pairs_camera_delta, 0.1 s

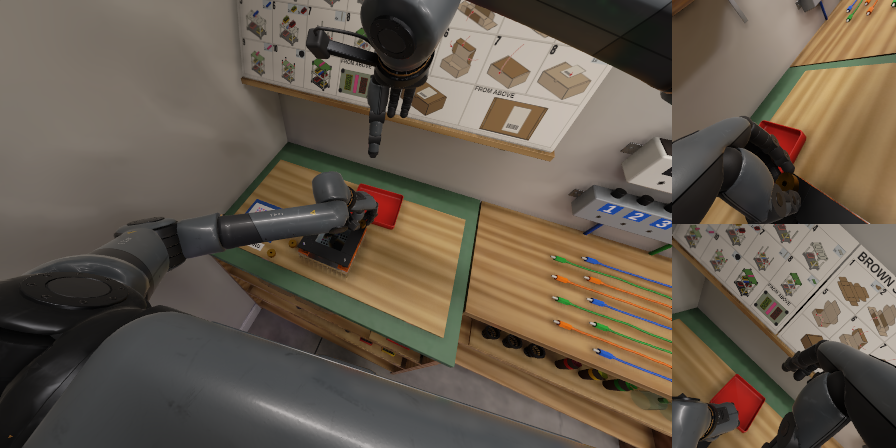R 77 -168 426, 0 56 83, 27 -80 54, 96, tips 17 -13 122, 29 106 123, 6 107 125, -18 107 121. L 79 -4 737, 0 58 82, -80 49 -34, 18, tips 16 -29 123, 25 -63 124, 6 -64 124, -13 -41 58. Base. Head 16 56. Camera 712, 0 -56 -83

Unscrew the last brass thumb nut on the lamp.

R: position x=+1 y=+1 z=+0 rotation rx=+0.1 ry=+0.0 rz=+0.0 | L: position x=+1 y=-1 z=+1 rotation rx=+0.6 ry=-15.4 rz=-21.9 grip=-15 thumb thumb_x=+3 thumb_y=-16 thumb_z=-5 index index_x=-1 index_y=+7 index_z=-2 middle middle_x=+0 middle_y=+6 middle_z=-2 ring ring_x=+0 ring_y=+0 ring_z=-1 | base forward=+0 left=+0 turn_left=+0.0 | head pan=+0.1 tilt=+0.0
